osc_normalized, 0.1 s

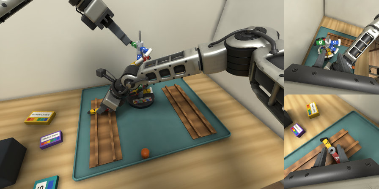R 506 67 43, 24 60 -77, 93 -37 0, 34. L 533 -49 298, 9 -63 -77, -99 -14 -1, 37. Base. Head -12 42. Camera 122 -18 429, 73 -16 -66, -21 -98 0

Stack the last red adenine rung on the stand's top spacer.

[0.000, 0.000, 0.000, 0.000, 0.000, 0.000, 0.96, -0.109, 0.092, -0.016, -0.002, 0.002, -0.106, 0.32, 0.000, 0.000, 0.000, 0.000, 0.000]
